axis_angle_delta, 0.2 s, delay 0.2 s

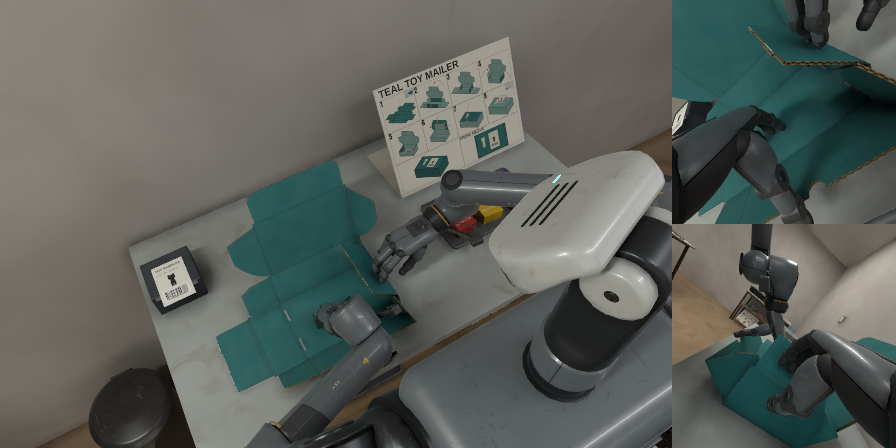R 473 -98 100, 0 47 -88, 0 88 47, 47, tips 17 15 124, 26 79 125, 6 78 125, -13 40 67. L 425 57 27, -17 4 -98, -99 0 17, 96, tips 15 26 116, 29 -104 124, 6 -111 122, -18 -107 121. Base. Camera -31 251 1074, 56 -25 -79, -48 -87 -7

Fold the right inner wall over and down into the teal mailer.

right position: 0.7 -0.3 -0.2; gripper: 4.7; thumb: 0.0 0.0 0.0; index: 0.0 0.0 0.0; middle: 0.0 0.1 0.0; ring: 0.0 0.1 0.1
left position: 0.1 0.3 0.0; rotation: 0.04 1.00 0.01 11.1; thumb: 0.0 0.0 0.0; index: 0.0 0.0 0.0; middle: 0.0 0.3 0.2; ring: 0.0 0.0 0.0
base: 0.0 0.0 0.0
